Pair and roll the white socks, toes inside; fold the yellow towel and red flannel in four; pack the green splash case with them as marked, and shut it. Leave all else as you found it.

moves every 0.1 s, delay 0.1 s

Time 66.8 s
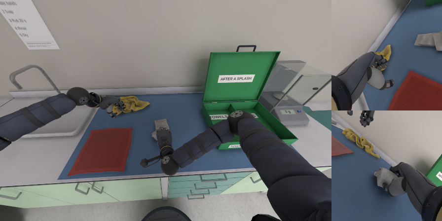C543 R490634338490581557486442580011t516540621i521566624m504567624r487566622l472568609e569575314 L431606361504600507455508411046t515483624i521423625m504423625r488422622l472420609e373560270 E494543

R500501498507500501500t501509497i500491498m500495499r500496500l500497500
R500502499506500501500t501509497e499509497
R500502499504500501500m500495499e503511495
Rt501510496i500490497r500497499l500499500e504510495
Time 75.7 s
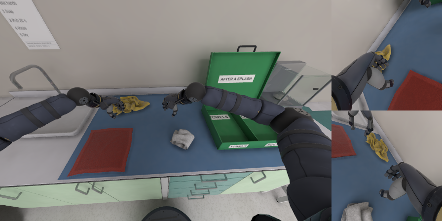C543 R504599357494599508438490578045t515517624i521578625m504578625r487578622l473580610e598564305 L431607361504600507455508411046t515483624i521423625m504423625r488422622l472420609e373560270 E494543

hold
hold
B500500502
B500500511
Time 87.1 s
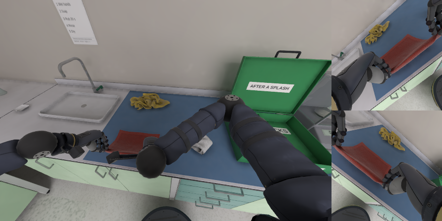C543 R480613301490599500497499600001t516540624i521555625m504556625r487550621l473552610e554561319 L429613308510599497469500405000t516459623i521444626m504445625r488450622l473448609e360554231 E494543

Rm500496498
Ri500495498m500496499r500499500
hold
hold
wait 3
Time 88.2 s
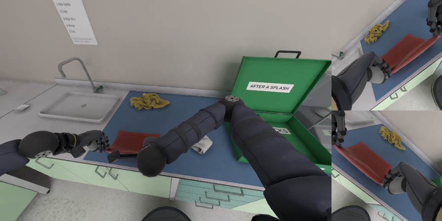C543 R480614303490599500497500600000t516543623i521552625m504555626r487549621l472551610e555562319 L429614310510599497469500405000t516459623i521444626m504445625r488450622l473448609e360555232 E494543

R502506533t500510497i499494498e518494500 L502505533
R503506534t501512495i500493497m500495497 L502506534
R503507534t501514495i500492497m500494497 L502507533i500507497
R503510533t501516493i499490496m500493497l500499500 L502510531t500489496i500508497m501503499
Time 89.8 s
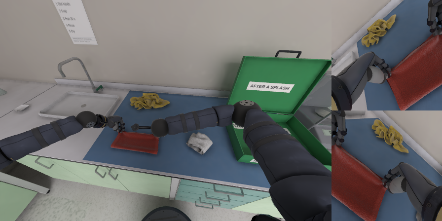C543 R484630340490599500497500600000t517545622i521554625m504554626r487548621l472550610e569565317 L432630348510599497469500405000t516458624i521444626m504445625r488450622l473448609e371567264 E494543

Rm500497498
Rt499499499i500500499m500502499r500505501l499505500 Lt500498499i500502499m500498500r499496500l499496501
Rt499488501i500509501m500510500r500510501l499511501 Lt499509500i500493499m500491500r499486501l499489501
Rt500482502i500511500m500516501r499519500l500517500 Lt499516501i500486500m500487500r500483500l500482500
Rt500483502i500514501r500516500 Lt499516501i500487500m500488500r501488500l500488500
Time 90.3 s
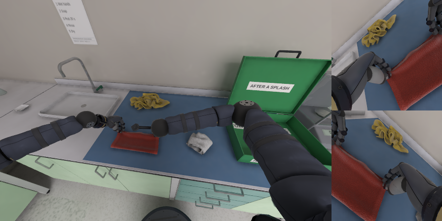C543 R484630340490599500497500600006t515538623i521558625m504559625r487555622l471558610e569565317 L432630348510599497469500405007t516462624i521442625m504440625r487442622l472442610e371567264 E494543

Ri500509500l501506499 Lr501492499l501493499
Rt500496500r501505500l501506499 Ll500495499
hold
R500500500 Ll500497500
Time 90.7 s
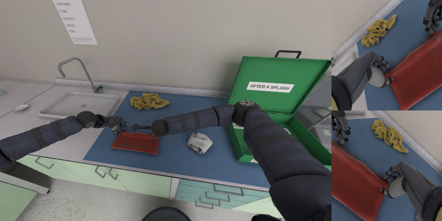C543 R484630340490599500497500600029t515525625i521569625m504569626r487569622l473570609e569565317 L432630348510599497469500405030t515475624i521431625m504430625r488431621l472430609e371567264 E494543

Rl500501500
R500499500t500498500i500501500m500502500r500501500l500501500 L500499500t500501500i500499500m500499500r500498500l500499500
R501496501 L500496501l500499500
R502491503t500497500i500503500m500503500r500503500l500503500 L500491503t500504500i500496500m500497500r500496500l500496500
R503485505t500497500i500503500m500503500r500503500l500503500 L500485505
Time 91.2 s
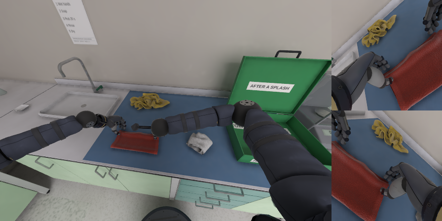C543 R484630341490599500497500600032t515523625i521570625m504570626r488571622l473572609e569565317 L432630348510599497469500405031t515476624i521430625m504430625r488429621l472428609e371567264 E494543

R503482506t500497500i500504500m500503500r500503500l500504500 L499482506t500504500i500497500m500497500r500497500l500497500
R503485505t500497500r500502500 L499484505
R502489503 L499489504l500499500
R501494501t500499500 L500494502
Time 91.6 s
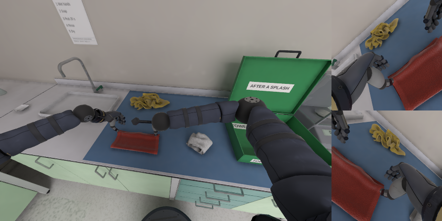C543 R485623343490599500497500600039t515520624i521574625m504574626r488574622l473576609e571561317 L432623350510599497469500405039t515480624i521426625m504426625r488426621l472424609e371565265 E494543

hold
hold
hold
R500499498501495500500t500499500i500501500m500502500r500502500l500501500e502494500 L498497504502504502500t500499500
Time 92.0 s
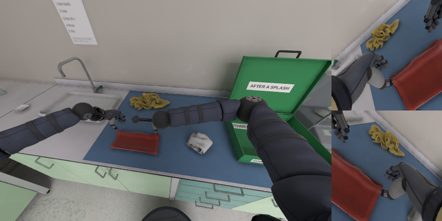C543 R485621343490599500497500600040t515519624i521574625m504574626r487575622l473577609e571561317 L432621351510599497469500405040t515481624i521426625m504426625r488425621l472423609e371564266 E494543

R499498496502488500500t500496500i500504500m500504500r500504500l500504500 L495492509505508505500r500502500l500502500
R499496493502479499500m500504500r500504500 L491486515509514508500t501494499i499503500m500501500
R499495490503472499500 L488481520512520510500t500496500i500504500m500503500r500503500l500503500
R498494488504468499500t500495500i500504500m500505500r500505500l500504500 L486479523513523511500t500496500i500502500m500501500r500503500l500503500
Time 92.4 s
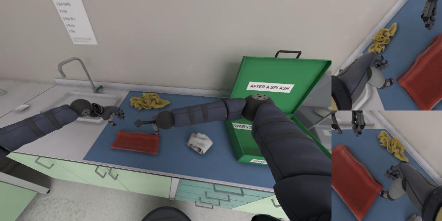C543 R485620341491600500473498596047t515516624i521578625m504578626r487578622l473580609e575558316 L429617356501600506454506412035t515477624i521428625m504427625r488427621l472425609e371563266 E494543

R498494488504467499500t500497500m500503500r500503500e519487495 L486479524513523512500t500491498i500505499m500503499r500503500l500503500e502492505
R498497489503467499500t500494500i500506500m500505500r500506500l500506500e516485495 L488483523513522511500t500499500i500502500m500501500e503493507
R498501489502467499500t500497500i500503500m500503500r500503500l500503500e513486496 L492488521513520510500t500495499i500504499m500502500r500502500l500502500
R498504489502466499500t500495500i500505500m500505500r500505500l500504500e506484498 L495494519512517508500t500503501i500500501m500502500e502499502
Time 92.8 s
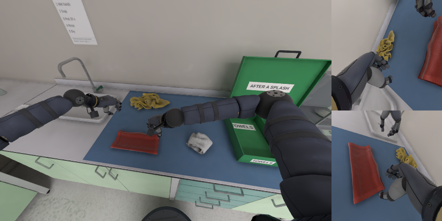C543 R484619336492600501430494571057t515511625i521583625m504583626r487584622l472586609e583553314 L423609367491596526426511434027t515472624i521432625m504429625r488430621l472428609e372560269 E494543

R498506489502467498500i500503500r500503500 L497497519511515507500t500499500i500501500m500501500e506507508
R498507489501469498500t500495500i500504500m500504500r500504500l500503500 L498499517509514506500t501493499i500504500m500502500
R498506491501471499500t500498500i500502500r500502500 L499499516508513506500t500501500i500501499m500499500r500501500l500501500
R498504494501477499500t500497500i500503500m500503500r500503500l500502500 L499499513507510505500t500503501i500499500m500502500
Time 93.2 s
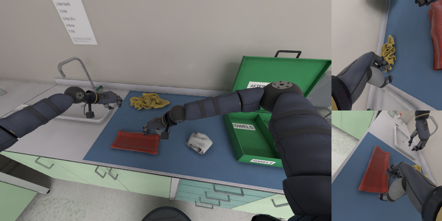C543 R483622331495600500403495525067t515506625i521588625m503588626r487588622l472590609e582544314 L422607377489589545411511456021t516469623i521435625m504431625r488432621l472429609e376563273 E494543

R499503495501484499500 L500500508505507503500
R500502496501491500500 L500500504
L501500501501501501500
hold
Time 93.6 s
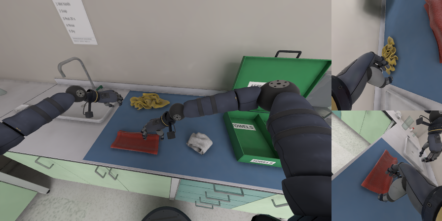C543 R482623329495600501401495510070t515504625i521589625m503590626r487590622l473590609e581545315 L422607379490586549408510463026t515474624i521433625m504433625r488432621l472430609e377564275 E494543

hold
R500508500
R500516500
R500524500
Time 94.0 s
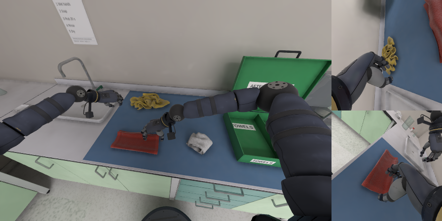C543 R483625329495600501401495510070t515504625i521589625m503590626r487590622l473589609e581546315 L422607379489586550408510463026t515474625i521433625m504433625r488432621l472430609e377564275 E494543

R500527500e493513503
R500523499
R499515500t500501500i500499500r500499500
R500507500t501500500m501499500
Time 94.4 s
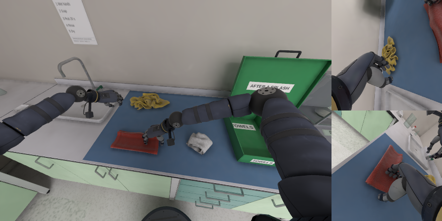C543 R482635329495600501401495510070t515504625i521589625m503590626r487590622l473589609e579551316 L422607379489586549408510463026t515474625i521433625m504433625r488432621l472430609e377564275 E494543

R500503500t500502500i500498500m500498500r500498500l499500500
R500503500t500505500i500498500r500494500l500496500
R499503500t500503500i500497500m500497500r500497500l500498500
R498503500t500503500m500498500r500495500l500497499
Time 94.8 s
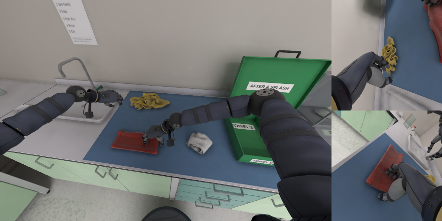C543 R482636330494600501401494510067t515506625i521588625m504588625r487586622l473585610e578553316 L422607379489586550408510463026t515474625i521433625m504433625r488432621l472430609e377564275 E494543

R498503500t501510500i499494500m500497500r500496500
R498503500499500500500t501518499i499491500m500495500r500496500l499499499
R497503500t501518499i499490500m500495500r500497500l500499499
R498503500t501521497i500486499m500492499r500495500l500495500
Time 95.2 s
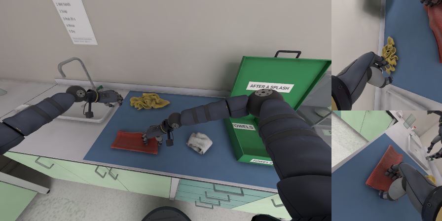C543 R481636330494600501401494510051t515517624i521582625m504583625r487582622l472583609e578553316 L422607379489586550408510463026t515474625i521433625m504433625r488432621l472430609e377564275 E494543

R498502500500500500500t501516496i500485498m501490499r500492500l500492500
R499503500t500511497m501490499r500491500l500492500 L500499500
R500503500500500500500t500503500m500492500r500491500l500492500
R500502500t499497502i500495500r500493500l500494500
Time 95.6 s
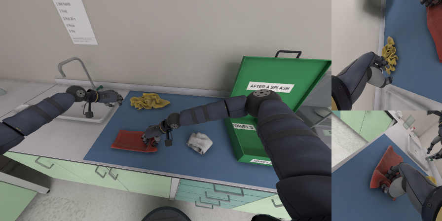C543 R479636330493600501401493510024t516534621i521571624m504574624r487573622l473574609e577554316 L422607379489586550408510463026t515474625i521433625m504433625r488432621l472430609e377564275 E494543

R499502500500500500500m500496500r500495500l500495500
R499502500t500498501m500496500r500496499l500496500
R499502500500500500500t500501500i500496500m500496500r500496499l500497500
R499503500t500503499i500496500m500496500l500497500
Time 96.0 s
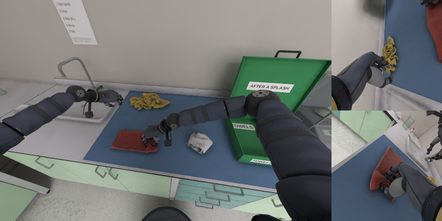C543 R478636330492600501401492510024t515530623i521568625m504570624r487567622l472568609e576554316 L422607379489586550408510463026t515474625i521433625m504433625r488432621l472430609e377564275 E494543

R498503500500500501500t500505499i500495500m500496500r500497500
R498502500t501512496i500492498m500495499l500498500
R499502501500501502500t501514496i500492498m500495499r500498500l500498500
R498503501500500502500t501514496i500492498m500495499r500498500l500498500
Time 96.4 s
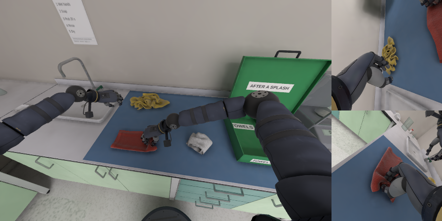C543 R477636330490599502401490510014t516535622i521563624m504566624r487563621l472565609e576555317 L421607379489586550408510463026t515474625i521433625m504433625r488432621l472430609e377564275 E494543

R499502500500500502500i500492498m500495499r500498500l500498500
R498502500500500502500t500511496r500498500l500498500
R497502501500500503500t500512496i500492498m500495499r500498500l500498500
R497502501500500503500l500498500
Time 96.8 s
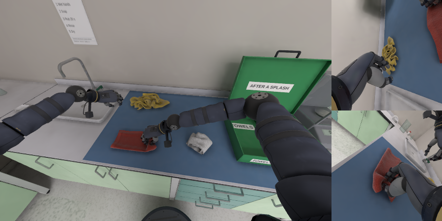C543 R476636330486599502402486510010t517537622i521561624m504563624r488560621l472563609e576556316 L421607379489586550408510463026t515474625i521433625m504433625r488432621l472430609e376564275 E494543

R497502500500500502500i499492498
R497502500500500501500t501513496i499492498r500499501l500499500
R497502500500500501500m500496499l500499500
Rt501514495i500491497r500499500
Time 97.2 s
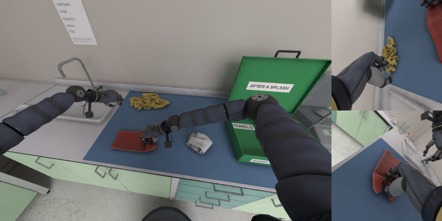C543 R475636330483598502402483510009t516537622i521560625m504562624r488559622l472561609e577558316 L421607379489586550408510463026t515474625i521433625m504433625r488432621l472430609e376564275 E494543

Rm500495499r500499500l500498500
Rr500499500
hold
Rt501515495i499490497r500499500
hold
Rm501495499r500499500
hold
Rr500499500l501499500
Rt501516494m500495498
Rr500499500
R499500500
R498497500
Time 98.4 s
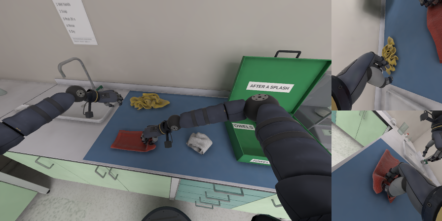C543 R475636330482598502402482510009t516537622i520560625m504560625r488557622l473558609e577558316 L421607379489586550408510463026t515474625i521433625m504433625r488432621l472430609e376564275 E494543

R497490500i500489496
R496481500e499488501
R496475500m500494498e499485501
R496474500e500483501
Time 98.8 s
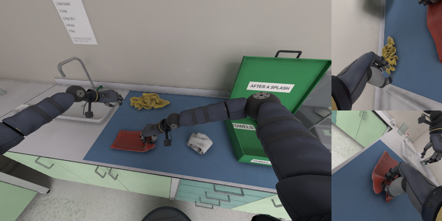C543 R474632330483598502402482510009t516537622i521560625m504561625r488556622l473558609e578555316 L422607379489586549408510463026t515474625i521433625m504433625r488432621l472430609e377564274 E494543

R497479500
R498485500t501516494r500499500l500499500
R499491500
hold
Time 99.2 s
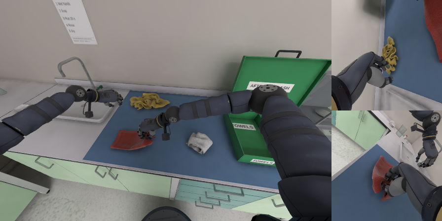C543 R473622330482598502402482510009t516537623i521560625m504560625r487556622l473558609e578549316 L422606379489586549408510463026t515474625i521433625m504433625r488432621l472430609e377564275 E494543

R500499500
hold
hold
R499492499500500501500
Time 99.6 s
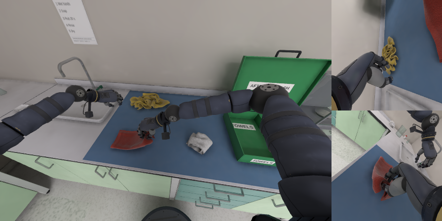C543 R472621330482598502402482510009t516537623i521560625m504560625r487556622l473557609e578549316 L422606379489586550408510463026t515474625i521433625m504433625r488432621l472430609e377564275 E494543

R499483498500500502500
R500470497500500504500
R503461495500500504500e515481494
R511458493501500503500t501516494
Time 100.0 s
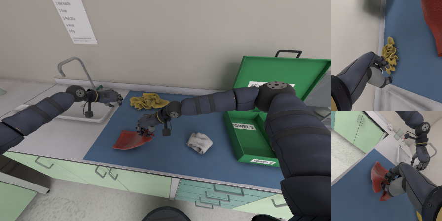C543 R472611329478598502403478510009t516537622i521560625m504561625r487556622l473557609e580546315 L422607379489586549408510463026t515474625i521433625m504433625r488432621l472430609e377564274 E494543

R520461490500500502500
R527464488
R531466488
R531467488e533488479
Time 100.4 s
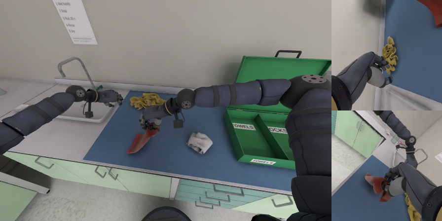C543 R481594325476597503404476510008t516537622i521561625m504561626r487556622l473557609e591539310 L422607379490586549408510463026t515474625i521433625m504433625r488432621l472430609e377564275 E494543

R531468488e532488477
R530471487
R529475487
R529484488 L500500500
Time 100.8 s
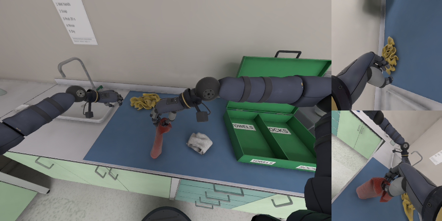C543 R495581320476597503404476510008t516537622i521561625m504561626r487556622l473557609e605534300 L422607379490586550408510463026t515474625i521433625m504433625r488432621l472430609e377564275 E494543

R528492489
R525498489
R521503489
R513509492
